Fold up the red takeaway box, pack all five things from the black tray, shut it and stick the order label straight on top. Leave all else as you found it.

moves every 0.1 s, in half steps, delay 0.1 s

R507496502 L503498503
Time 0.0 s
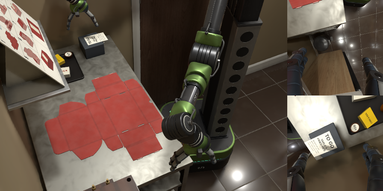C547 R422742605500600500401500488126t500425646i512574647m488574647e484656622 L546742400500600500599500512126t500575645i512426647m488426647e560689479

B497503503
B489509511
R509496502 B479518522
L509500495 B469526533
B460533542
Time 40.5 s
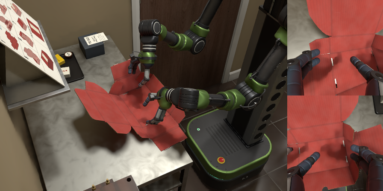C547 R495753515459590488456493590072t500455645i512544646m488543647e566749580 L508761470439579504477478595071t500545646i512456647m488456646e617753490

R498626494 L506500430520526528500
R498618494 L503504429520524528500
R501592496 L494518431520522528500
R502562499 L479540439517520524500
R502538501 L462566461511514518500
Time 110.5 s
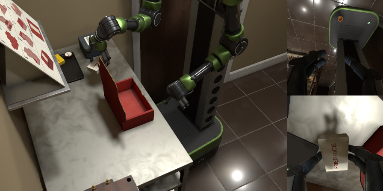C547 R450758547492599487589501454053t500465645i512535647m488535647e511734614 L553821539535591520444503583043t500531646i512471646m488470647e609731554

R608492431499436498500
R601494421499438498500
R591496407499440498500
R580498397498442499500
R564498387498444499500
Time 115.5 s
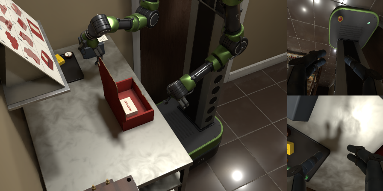C547 R435758558495600499588504453057t500462646i512536646m488536646e507733612 L553821539535591520444503583043t500531646i512471646m488470647e609731554

R390516569508552506500
R396518576508550506500
R403518587507550504500
R411520593507548504500
R422520600507548504500
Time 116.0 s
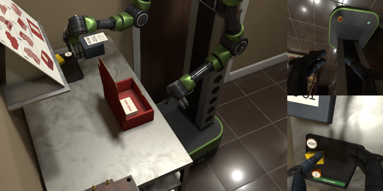C547 R411762574494600507563510423057t500462646i512536646m488536646e494729608 L553821539535591520444503583043t500531646i512471646m488470647e609731555

R434520601507544504500
R458514574505530503500
R481506538
hold
hold
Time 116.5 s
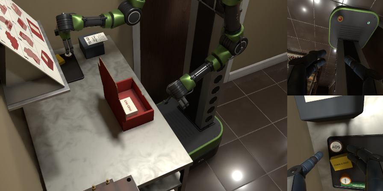C547 R400766590495599512543513411057t500462646i512536646m488536646e485726610 L553821540535591520444503583043t500531646i512471646m488470647e609731555

hold
hold
hold
R500500500
hold
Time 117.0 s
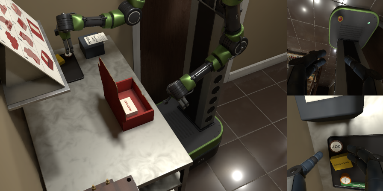C547 R400766590494599512543514411057t500462646i512536646m488536646e485726610 L553821540535591520444503583043t500531646i512471646m488470647e609731555

hold
hold
R502528501
R501552504
R502562506
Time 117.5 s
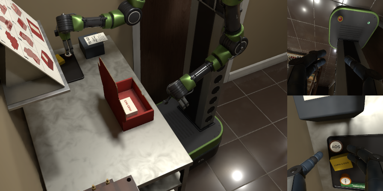C547 R400768590494599513543514411057t500462646i512536646m488536646e485726609 L553821539535591520444503583043t500531646i512471646m488470647e609731555

R501548504
R502536501
R502530499
hold
R502508499
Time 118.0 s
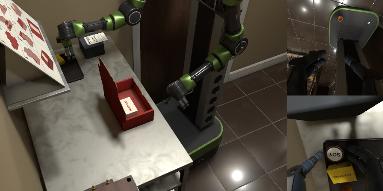C547 R400778590494599513543514411057t500462646i512536646m488536646e486727610 L553821540535591520444503583043t500531646i512471646m488470647e609731555

hold
Rt500504500i500496501m500496501
Rt500505500i500495501m500495501
Rt500505500i500495500m500495500
Rt500505500i500494500m500495500
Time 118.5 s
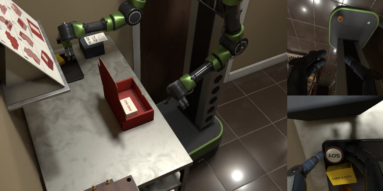C547 R400779590494599513543514411050t500466646i512533647m488533647e486727610 L553821540535591520444503583043t500531646i512471646m488470647e609731555

Rt500505500i500494500m500495500
Rt500505500i500494500m500495500
Rt500506500i500494500m500495500
Rt500501500i500494500m500499500
Rt500504499i500497499m500497499
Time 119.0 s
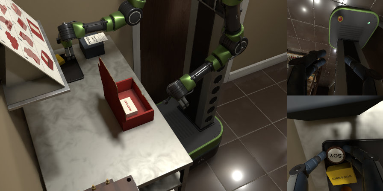C547 R400779590494599513543514411038t500471646i512526647m488527647e486727610 L553821540535591520444503583043t500531646i512471646m488470647e609731555

Rt500509497i500494498m500493498
Rt500514496i500491497m500490498
Rt500514496i500490497m500490498
R502496501i500489497m500489497
R502480501
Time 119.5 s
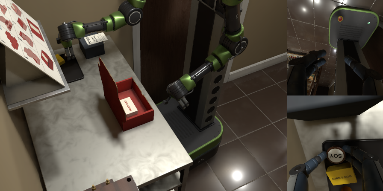C547 R400779590494599513543514411036t500473645i512525647m488527647e486727610 L553821540535591520444503583043t500531646i512471646m488470647e609731555

R502458501
R501432502
R502418501
R502436499
R502466499
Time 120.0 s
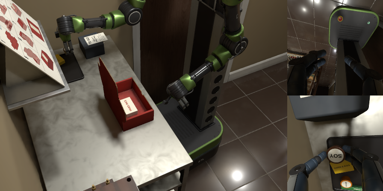C547 R400768590494599512543514411036t500473645i512525647m488526646e486726610 L553821540535591520444503583043t500531646i512471646m488470647e609731555

hold
hold
hold
R527482478500476500500
R554466456500450500500
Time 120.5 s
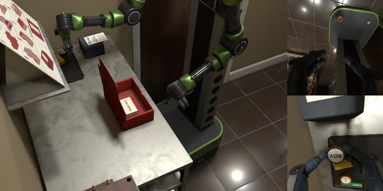C547 R400765590494599512544514411036t500473645i512525647m488526646e485726610 L553821539535591520444503583043t500531646i512471646m488470647e609731555

R578458437500432500500
R588458434500426500500
R591464431500426500500
R595468430500426500500
R599474429500430500500
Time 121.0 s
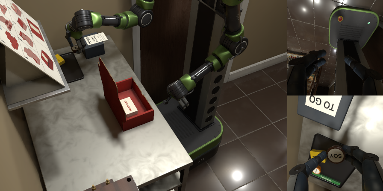C547 R417757576489599508581514444036t500473645i512525647m488526646e499732613 L553821539535591520444503583043t500531646i512471646m488470647e609731555

R601480429500434500500
R603486428499436498500
R602490426498440499500
R602494424498444499500
R599496423498448499500
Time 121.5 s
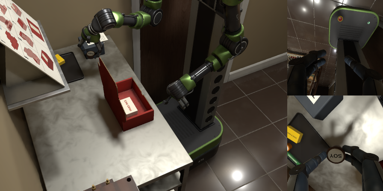C547 R439753560486599502598514489036t500473645i512525647m488526646e512735618 L553821539535591520444503583043t500531646i512471646m488470647e609731554

R596502420499450498500
R593504416499454498500
R590506411499458498500
R585508408498462499500
R577510402498466499500
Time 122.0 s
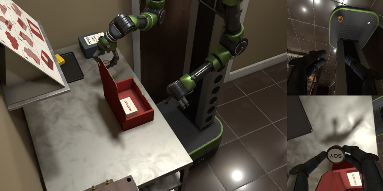C547 R459754541486599498596514524036t500473645i512525647m488526646e517735619 L553821539535591520444503583043t500531646i512471646m488470647e609731554

R569512398498472499500
R558514393500478500500
R549524397500484500500
R534548420499490498500
R522574451498494499500
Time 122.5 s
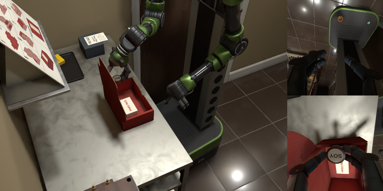C547 R473758519487599495590514542036t500473645i512525647m488526646e516734609 L553821539535591520444503583043t500531646i512471646m488470647e609731554

R511594480
R503598497
R501582504
R499558504
R501530502
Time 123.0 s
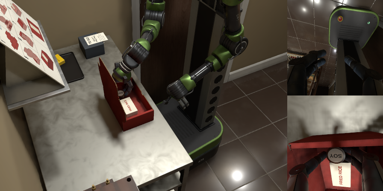C547 R475777514488599495589514543036t500473645i512525647m488526646e517733608 L553821539535591520444503583043t500531646i512471646m488470647e609731554

hold
hold
hold
hold
hold
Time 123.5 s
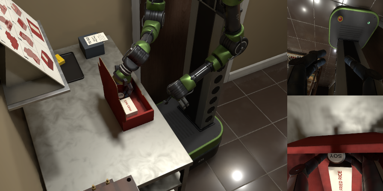C547 R474779514488599494589514543036t500473645i512525647m488526646e517734609 L553821539535591520444503583043t500531646i512471646m488470647e609731554

Rt500507499i500494499m500495499
Rt500499500i500499500m500499500
Rt500499500i500502500m500501500
Rt500498500i500503500m500503500
Rt500497500i500504500m500504500
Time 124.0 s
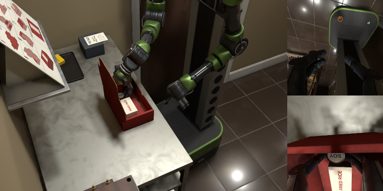C547 R474779514488599494589514543039t500470645i512526647m488528647e517734609 L553821539535591520444503583043t500531646i512471646m488470647e609731554

Rt500494500i500508500m500506500
Rt500495500i500506500
Rt500497500
hold
Ri500502500
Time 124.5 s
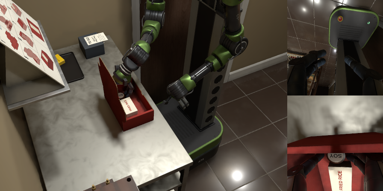C547 R474779514488599494589514543051t500465645i512533647m488533647e517734609 L553821539535591520444503583043t500531646i512471646m488470647e609731554

R501474502
R501430502
R505394511500502500500t500497500i500503500m500503500
R511382526500508500500
R515404556498518499500
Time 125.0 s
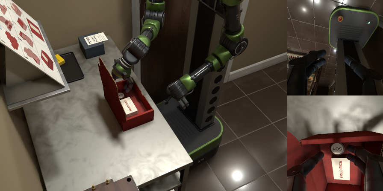C547 R475767515487599494589514543054t500464645i512535647m488535647e517733608 L553821539535591520444503583043t500531646i512471646m488470647e609731554

R514440589495530495500
R495472611494538493500
R460490613494542493500
R423498598495542495500
R398502580495538495500
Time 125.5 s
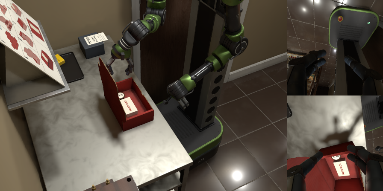C547 R473757534489599492597512520057t500462645i512537647m488536647e519735617 L553821539535591520444503583043t500531646i512471646m488470647e609731554

R383504565497534497500
R378504554497530497500
R374506547498528499500
R375506543496526499500
R371506537496526499500
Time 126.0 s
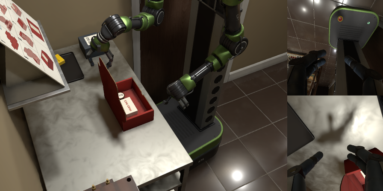C547 R447758547491599491599509495057t500462645i512537647m488536647e515735619 L553821539535591520444503583043t500531646i512471646m488470647e609731554

R373506535496524499500
R372508533498524499500
R372508533498524499500
R372510531496524499500
R372510531496524499500
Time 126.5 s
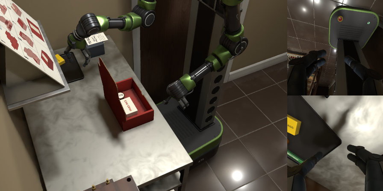C547 R419760554492599490597506476057t500462645i512537647m488536647e503732612 L553821539535591520444503583043t500531646i512471646m488470647e609731554

R372512531496524499500
R372512533496524499500
R373512535496526499500
R375514536496526499500
R376516538495528497500
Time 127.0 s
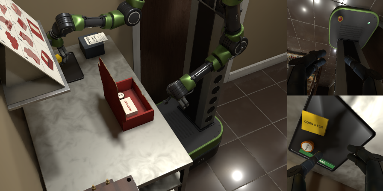C547 R390763561492599489591503459057t500462645i512537647m488536647e485725606 L553821539535591520444503583043t500531646i512471646m488470647e609731555

R377520542495528497500
R400516536496524499500
R442508522
hold
R501498502501502502500
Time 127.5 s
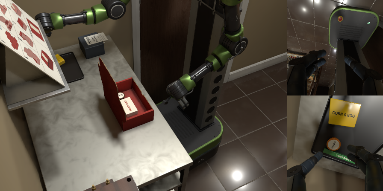C547 R368767568492599487583499444057t500462645i512537647m488536647e466713603 L553821540535591520444503583043t500531646i512471646m488470647e609731555

hold
hold
R502528501
R502552501
R505560503
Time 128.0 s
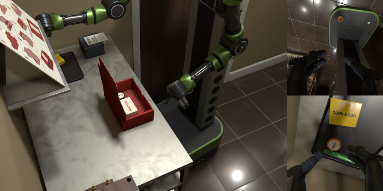C547 R369769568491599487583500444057t500462645i512537647m488536647e466712603 L553821540535591520444503583043t500531646i512471646m488470647e609731555

R505546503
R502536501
R502530501
hold
R502508501
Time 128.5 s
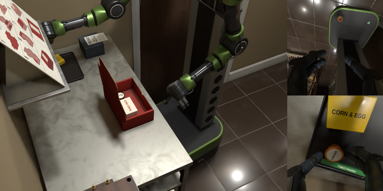C547 R369779568491599487583500444057t500462645i512537647m488536647e466712603 L553821540535591520444503583043t500531646i512471646m488470647e609731555

hold
Rt500504500i500496500m500496500
Rt500505500i500495500m500495500
Rt500505500i500495500m500495500
Rt500505500i500495500m500495500
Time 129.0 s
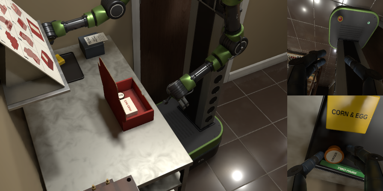C547 R369780568491599487583500444050t500466645i512533647m488533647e466712603 L553821540535591520444503583043t500531646i512471646m488470647e609731555

Rt500505500i500495500m500495500
Rt500505500i500494500m500495500
Rt500505500i500494500m500495500
Rt500505500i500494500m500495500
Rt500500499i500494500m500499500
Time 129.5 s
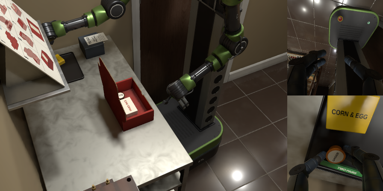C547 R369780568491599487583500444038t500472646i512526647m488528647e466712603 L553821540535591520444503583043t500531646i512471646m488470647e609731555

Rt500502499i500499499m500498499
Rt500507498i500496498m500495498
Rt500513497i500493498m500491498
R502494499t500515496i500490497m500489497
R502478499
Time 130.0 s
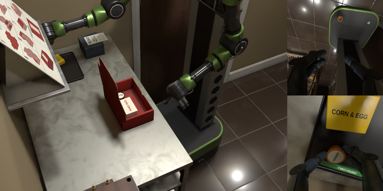C547 R369780568491599487583500444035t500474645i512524646m488527646e466712603 L553821540535591520444503583043t500531646i512471646m488470647e609731555

R502458499t500512496
R502432501
R502418501
R502436501
R502464499
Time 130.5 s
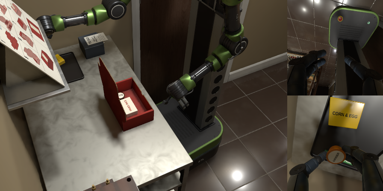C547 R369768568491599487583500444034t500474645i512524646m488527646e467713603 L553821540535591520444503583043t500531646i512471646m488470647e609731555

hold
hold
hold
R541490483500490500500
R579480464500482500500
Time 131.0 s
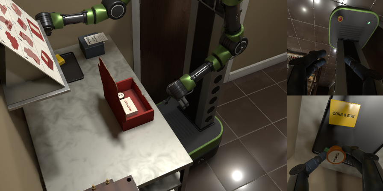C547 R369766568491599487583500444034t500474645i512524646m488527646e466713603 L553821539535591520444503583043t500531646i512471646m488470647e609731555

R613476450500474500500
R621474450500474500500
R625476455499472498500
R624478462499474498500
R625482466499474498500
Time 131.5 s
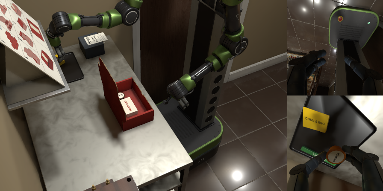C547 R393761558493599486592501460034t500474645i512524646m488527646e482723605 L553821539535591520444503583043t500531646i512471646m488470647e609731555

R626484469499474498500
R627484471500474500500
R629486471500474500500
R628488469499474498500
R628490469499474498500
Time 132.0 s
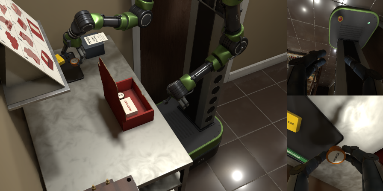C547 R420758551496599485598501479034t500474645i512524646m488527646e499731610 L553821539535591520444503583043t500531646i512471646m488470647e609731555

R625490466499474498500
R626492461499474498500
R623492456499474498500
R622494452499474498500
R617496443499474498500
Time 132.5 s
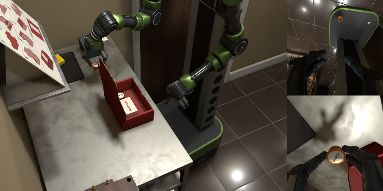C547 R448756543499599485600500498034t500474645i512524646m488527646e511734615 L553821539535591520444503583043t500531646i512471646m488470647e609731554

R613498436499476498500
R607498427499476498500
R602498418499474498500
R593500408500474500500
R585502400500476500500
